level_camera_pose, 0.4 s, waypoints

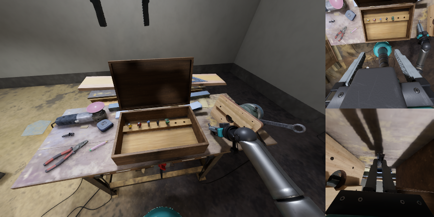R 291 517 390, -9 71 70, -99 1 -14, 11. L -82 17 299, 0 100 0, 99 0 16, 80. Camera 1334, 0 68 74, 100 0 0
R573629347491571570401501486011 L480504325500600500599500516080

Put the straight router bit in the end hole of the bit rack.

R569612349492571570412527462000
